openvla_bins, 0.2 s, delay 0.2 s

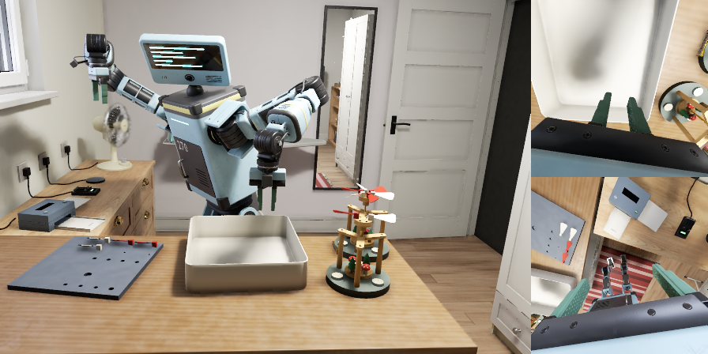R -647 -305 1685, -3 96 27, -58 -24 78, 110. L 4 93 1364, -3 96 26, 100 4 -3, 29. Base. Camera 666, 3 -96 -27

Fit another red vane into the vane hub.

128 128 128 128 128 128 255 88 133 140 126 170 139 67 128 128 128
